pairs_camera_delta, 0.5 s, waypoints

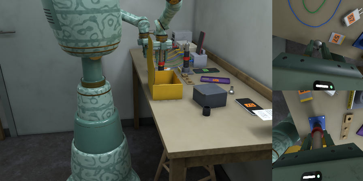R 147 -172 1446, 3 92 40, 98 -11 19, 39. L 64 -236 1665, 9 91 40, 23 38 -90, 28. Base. Camera 1346, -3 -92 -39

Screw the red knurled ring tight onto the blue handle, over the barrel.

R: position x=+0 y=-1 z=+3 rotation rx=+1.7 ry=+62.2 rz=+27.7 grip=-7 | L: position x=+0 y=+0 z=+1 rotation rx=+0.0 ry=+0.0 rz=+0.0 grip=-10 | base forward=+0 left=+0 turn_left=+0.0
